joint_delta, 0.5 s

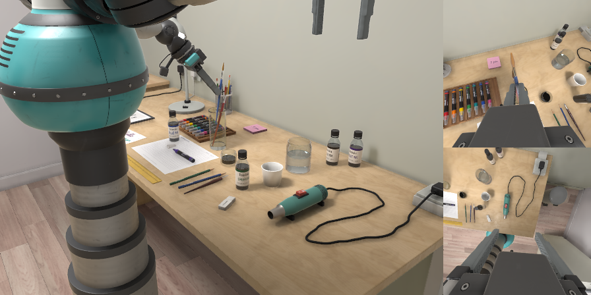R joints 114 49 -95 103 -72 99 -125, 389 -182 415, 0 0 -100, 0 -100 0, 80. L joints 56 67 -71 84 91 -39 -9, 519 323 186, 54 -30 -79, -34 -93 12, 6. Torso joints 211. Camera -209 -588 496, 58 71 -39, 77 -64 -2

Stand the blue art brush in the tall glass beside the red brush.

L452473493472493554484494
